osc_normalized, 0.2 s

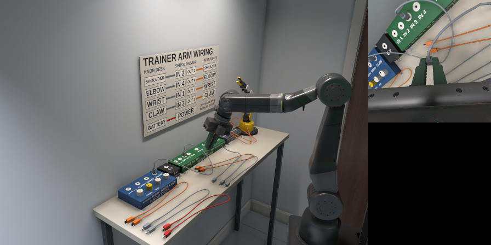R 532 -39 944, 35 6 -93, -76 -57 -32, 11. Base. Camera 247 1079 1463, 32 -89 -34, -94 -33 -1

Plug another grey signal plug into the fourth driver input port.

[0.026, -0.071, 0.038, -0.167, -0.084, 0.137, 1.00, 0.000, 0.000, 0.000]
